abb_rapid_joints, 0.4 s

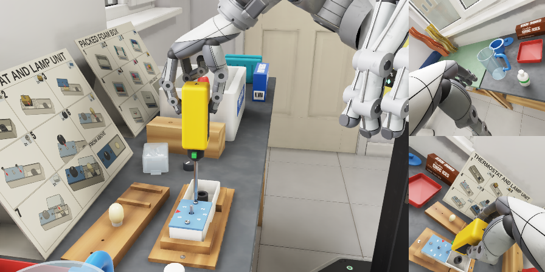R joints 112 45 -93 98 -96 96 -61, 590 -96 234, -1 0 -100, 67 -74 -1, 36, tips 14 23 134, 26 74 135, 8 76 135, -11 47 60. L joints 63 54 -18 120 63 -115 55, 618 270 340, 0 0 -100, -100 0 0, 104, tips 9 10 133, 25 -112 135, 6 -113 135, -11 -113 131. Torso joints 581. Base. Camera 947 449 443, -52 -76 -38, -82 57 0
T_ROB_R: MoveAbsJ [111.9,45.3,-93.0,98.0,-96.2,96.3,-61.0], vmax, fine, tool0;
T_ROB_R: g_MoveTo 35.9;
T_ROB_R: Set_thumb [14.0,22.9,133.8];
T_ROB_R: Set_index [26.2,74.0,135.3];
T_ROB_R: Set_middle [7.6,76.0,135.0];
T_ROB_R: Set_ring [-10.6,47.0,60.0];
T_ROB_L: MoveAbsJ [62.5,53.5,-17.9,120.2,62.6,-115.4,54.8], vmax, fine, tool0;
T_ROB_L: g_MoveTo 103.7;
T_ROB_L: Set_thumb [8.8,9.9,133.1];
T_ROB_L: Set_index [24.9,-112.5,134.8];
T_ROB_L: Set_middle [6.5,-112.6,135.3];
T_ROB_L: Set_ring [-11.4,-113.3,131.3];
Set_torso [580.8];
Set_base [0.0,0.0,0.0];

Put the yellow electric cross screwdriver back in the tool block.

T_ROB_R: MoveAbsJ [111.5,46.5,-92.6,99.3,-97.4,94.1,-64.6], vmax, fine, tool0;
T_ROB_R: g_MoveTo 21.1;
T_ROB_R: Set_thumb [19.1,54.9,123.9];
T_ROB_R: Set_index [23.5,58.4,131.5];
T_ROB_R: Set_middle [5.9,60.0,130.0];
T_ROB_R: Set_ring [-10.6,46.4,60.1];
T_ROB_L: MoveAbsJ [62.6,53.5,-17.9,120.2,62.6,-115.4,54.7], vmax, fine, tool0;
